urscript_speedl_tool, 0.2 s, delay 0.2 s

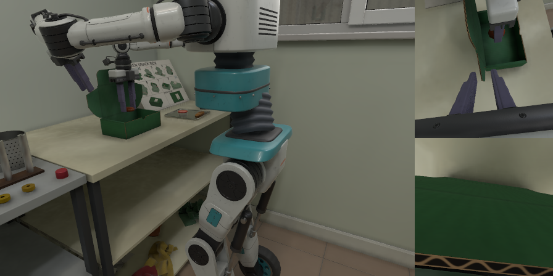R -348 263 1160, 1 100 0, 50 0 87, 45. L -468 156 1051, 21 88 42, 87 3 -49, 30. Base. Camera 1143, 0 33 94, 100 1 0

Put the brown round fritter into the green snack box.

speedl(in_tool([0.000, 0.000, 0.000, 0.00, 0.00, 0.00]), a=5) # right
rq_move(167) # right
speedl(in_tool([0.000, 0.000, 0.000, 0.00, 0.00, 0.00]), a=5) # left
rq_move(196) # left
set_base([0.000, 0.000, 0.00])
